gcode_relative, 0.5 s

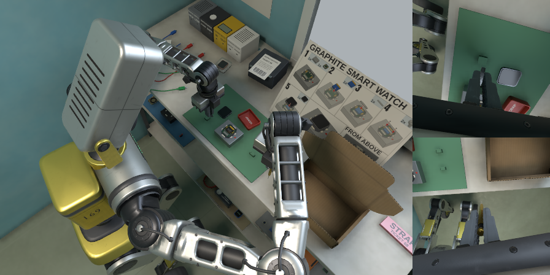R 398 -222 231, 1 0 -100, 31 -95 0, 8. L 403 125 65, 0 0 -100, 99 17 0, 6. Base. Camera 90 -458 1017, 22 45 -86, 85 -52 -5

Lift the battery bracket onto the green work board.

T1 G91 G1 X0.0 Y0.0 Z0.0 A0.0 B0.0 C0.0 S0.0
T2 G91 G1 X-3.5 Y12.0 Z-33.1 A0.0 B0.0 C0.0 S4.2
